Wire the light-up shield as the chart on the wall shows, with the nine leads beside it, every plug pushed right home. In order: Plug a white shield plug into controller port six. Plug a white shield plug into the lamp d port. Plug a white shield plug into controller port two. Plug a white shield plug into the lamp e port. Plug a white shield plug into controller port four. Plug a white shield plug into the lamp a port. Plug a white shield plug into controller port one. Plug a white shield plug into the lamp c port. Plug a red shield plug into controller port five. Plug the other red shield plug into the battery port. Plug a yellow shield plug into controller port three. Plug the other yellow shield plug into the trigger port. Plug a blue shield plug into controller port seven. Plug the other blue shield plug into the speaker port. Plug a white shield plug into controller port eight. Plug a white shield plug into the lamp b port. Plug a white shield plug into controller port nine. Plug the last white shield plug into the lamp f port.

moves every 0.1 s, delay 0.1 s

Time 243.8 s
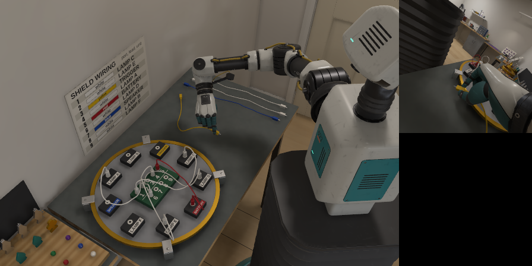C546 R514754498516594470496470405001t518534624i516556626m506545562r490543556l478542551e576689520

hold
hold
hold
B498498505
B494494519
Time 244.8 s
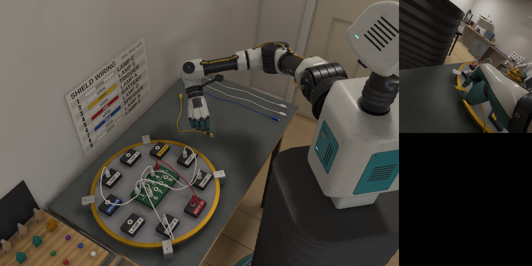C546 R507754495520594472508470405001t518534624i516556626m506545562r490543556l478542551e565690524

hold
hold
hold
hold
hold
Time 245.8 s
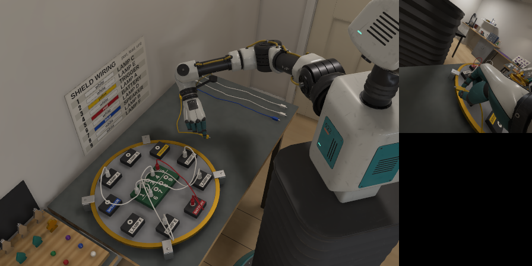C546 R504754493521594473513470405002t517534625i516556626m506545562r490543556l478542551e561689525

R496493496499498503500
R491487494498496506500
R486481491496495509500
R481475487495493512500
R478472484494492514500
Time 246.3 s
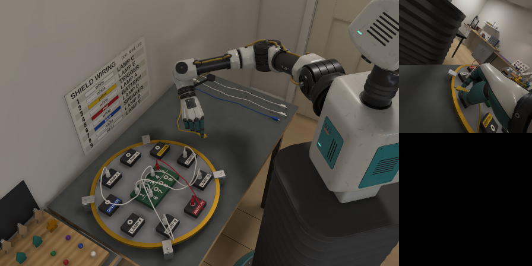C546 R501750491516595472519469407002t517534625i516556626m506545562r490543556l478542551e560689525

R477470483494491517500
R477471482494491518500
R477473481494492519500t501512496
R478476479494493518500
R478480478494493518500t501515495i502486495
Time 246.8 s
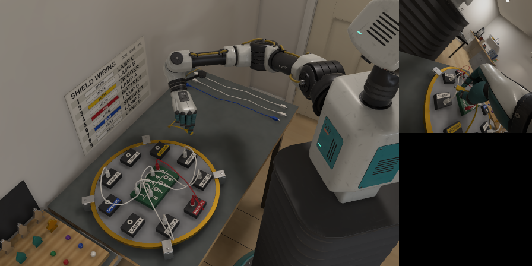C546 R489737484496593464540469414002t517534625i516556626m506545562r490543556l478542551e556688524

R477482476494493519500t501513496i502488496
R476485475494494520500t501512496
R476488473494494520500i502488496
R475490472494494520500
R474492472495494520500
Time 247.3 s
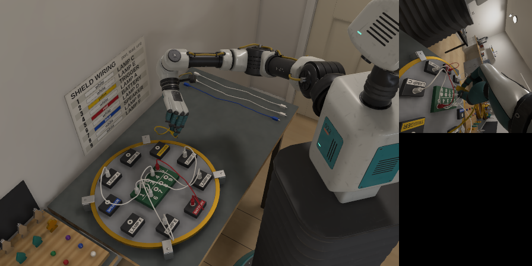C546 R477730473473584454558476422001t517534624i517556626m506545562r490543556l478542551e551692520

R473495473495495520500
R472498473495495520500
R473503475495495519500
R474509476496495517500
R479518479497495514500
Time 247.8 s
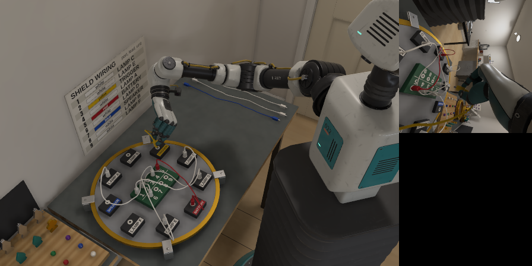C546 R463728460453568444570490429001t517534624i516556626m506545562r490543556l478542551e545703509

R484527482498496511500
R490536489499498508500t500511496
R495543494
R499544497500500502500
R502542498
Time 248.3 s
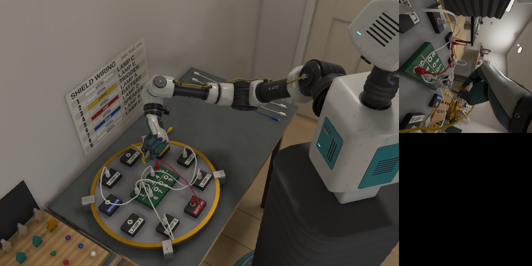C546 R455741453446558439575499433001t517534624i516556626m506545562r490543556l478542551e540712497

R502534499t500514496i502485494
R502526499t501512496i502487495
R502516499t501511497
R502508499t500512496
hold
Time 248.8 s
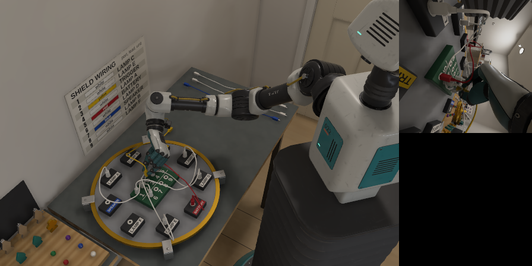C546 R456757453446557438575500434001t516534624i516556626m506545562r490543556l478542551e540717491

hold
hold
hold
hold
hold
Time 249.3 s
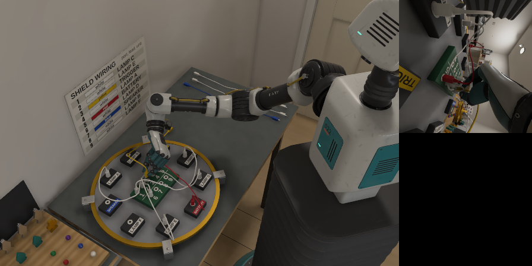C546 R456758453446558439575500434001t514534624i516556626m506545562r490543556l478542551e540717491

hold
R500500499498500498500
R500502498497500496500
R500504496495500494500
R500505496495500493500
R500504497
R501504498
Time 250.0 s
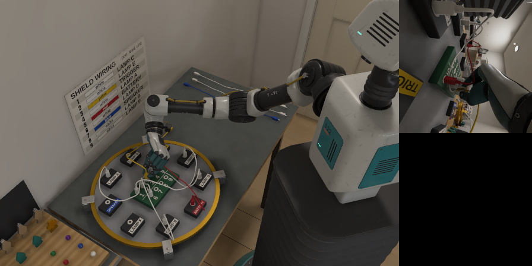C546 R456760452450558436574491434001t514534624i516556626m506545562r490543556l478542551e537716488

R502503499
R502502500
R501500502
R501499504
R502499506t502514496i502485494
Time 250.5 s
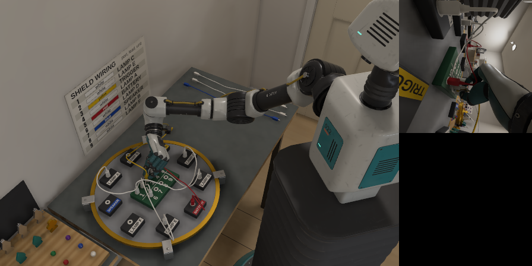C546 R456761452451558435574489434001t514534624i516556626m506545562r490543556l478542551e536716487

R502498506t502512496i502487495
R502498507t502513496i502486495
R502498507t502516495i503483493
R502498507t502513496i502486495
R503498506t502512497i502487496
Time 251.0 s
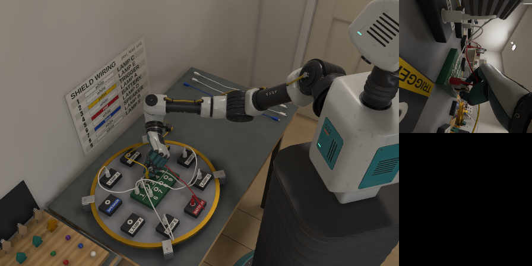C546 R456761455451558435574489434001t514534624i516556626m506545562r490543556l478542551e535715488

R502498504
R502497501i502487495
R501496497t502513496i502486495
R501495493
R500494491
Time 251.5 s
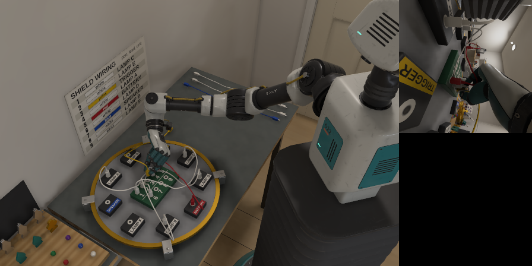C546 R456761457451558435574489434001t514534624i516555626m506545562r490543556l478542551e536714489

R500493490
R500494492
R500495493
hold
hold
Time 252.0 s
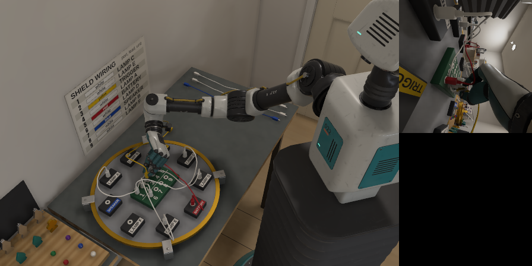C546 R456760453451558435574489434001t514534624i516556626m506545562r490543556l478542551e536715489

hold
hold
hold
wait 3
R502499498500500499500
R502499496500500497500
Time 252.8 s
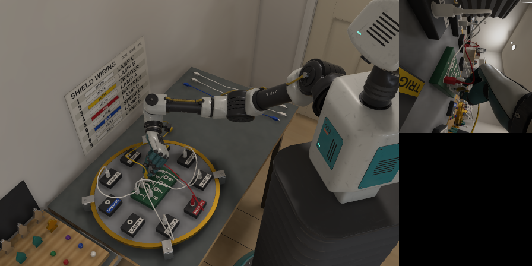C546 R456759453451558435574489434001t514534624i516556626m506545562r490543556l478542551e536715488

R502501495500499497500
R502502495500499497500
R502503496
R502503498
R501501500
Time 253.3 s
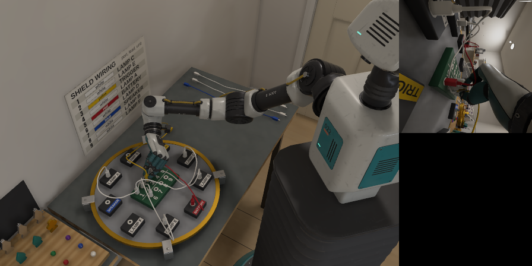C546 R456761451454560434574486435001t514534624i516556626m506545562r490543556l478542551e534715486

R502500502
R502499503
R502499505
R502499506
R502498507
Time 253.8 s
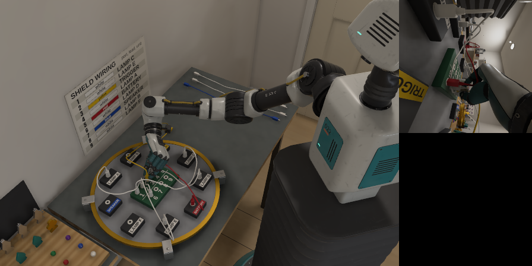C546 R456761452454560434574486435001t514534624i516556626m506545562r490543556l478542551e534715487

R503498507
R502498507
R503499506
R502498505
hold
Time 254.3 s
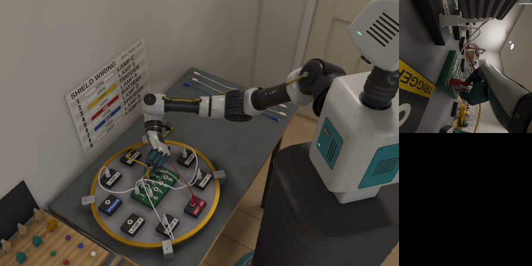C546 R457761456454560435574486435001t513534624i516556626m506545562r490543556l478542551e534714488

R501497500
R501495497
R501494494
R501493491
R500493490
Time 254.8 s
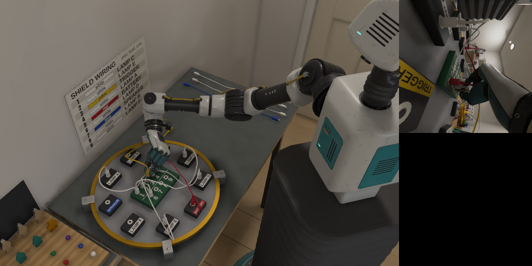C546 R457761456454560435574486435001t514534624i516556626m506545562r490543556l478542551e534714488

R500494491
R500496493
R501497496
hold
hold
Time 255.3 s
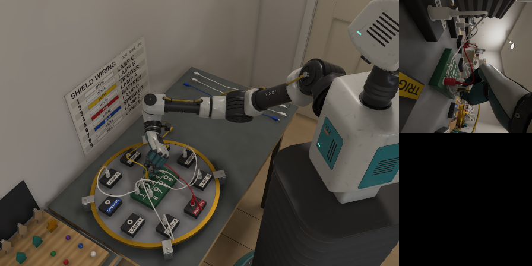C546 R456759453454560435574486435001t514534624i516556626m506545562r490543556l478542551e535715488

hold
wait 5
R502497499
hold
hold
hold
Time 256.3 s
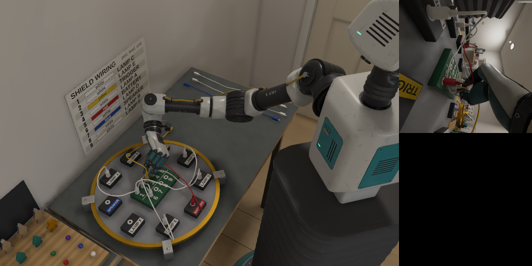C546 R456759453454560435574486435001t514534624i516556626m506545562r490543556l478542551e535715488

R501500499
R501501500
R501503499
R501505499
R501506499
R501505500
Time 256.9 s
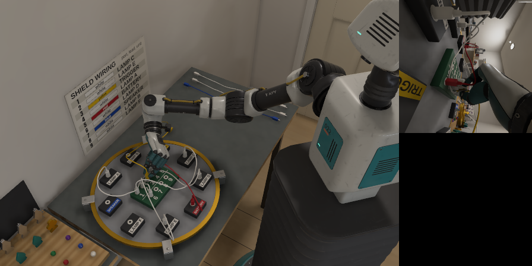C546 R456761453454560434574486435001t514534624i516556626m506545562r490543556l478542551e534715487

R501504500
R501505500t503516495i503483493
R500504500t504518494i504481492
R500504500t505520493i504478491
Rt505522492i502476489
